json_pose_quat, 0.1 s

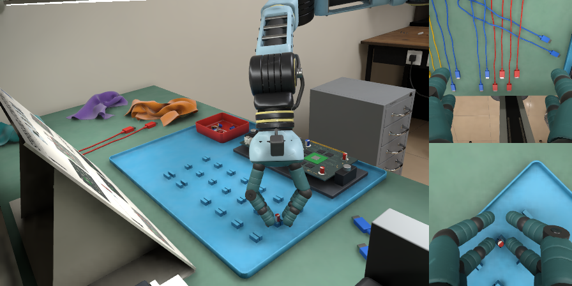R 578 -173 36, 28 31 -91, 74 -67 0, 12, tips 19 -14 131, 19 14 131, -19 14 131, -19 -14 131. L 489 103 266, 0 0 -100, 0 -100 0, 112, tips 19 66 131, 19 -66 131, -19 -66 131, -19 66 131. Base. Camera 890 139 381, -50 -75 -43, -81 58 -9
{"right": {"position": [0.578, -0.173, 0.036], "rotation": [0.087, -0.894, -0.394, -0.196], "gripper": 0.012, "thumb": [0.019, -0.014, 0.131], "index": [0.019, 0.014, 0.131], "middle": [-0.019, 0.014, 0.131], "ring": [-0.019, -0.014, 0.131]}, "left": {"position": [0.489, 0.103, 0.266], "rotation": [0.001, -1.000, 0.000, 0.001], "gripper": 0.112, "thumb": [0.019, 0.066, 0.131], "index": [0.019, -0.066, 0.131], "middle": [-0.019, -0.066, 0.131], "ring": [-0.019, 0.066, 0.131]}, "base": [0.000, 0.000, 0.000]}

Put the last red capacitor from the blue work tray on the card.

{"right": {"position": [0.579, -0.173, 0.035], "gripper": 0.005, "thumb": [0.019, -0.009, 0.131], "index": [0.019, 0.009, 0.131], "middle": [-0.019, 0.009, 0.131], "ring": [-0.019, -0.009, 0.131]}}
